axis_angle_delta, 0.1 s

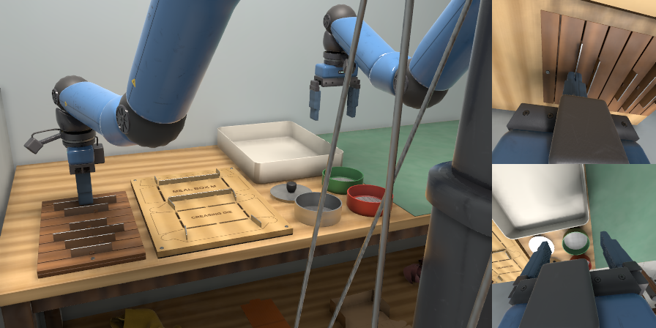R 613 -211 152, 0 0 -100, 0 -100 0, 94. L 571 397 21, 0 0 -100, -100 -2 0, 1. Base. Camera -406 377 446, 88 -31 -35, -33 -94 1

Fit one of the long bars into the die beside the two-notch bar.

right position: 0.0 0.0 0.0
left position: 0.0 0.0 1.3; gripper: 0.0
base: 0.0 0.0 0.0
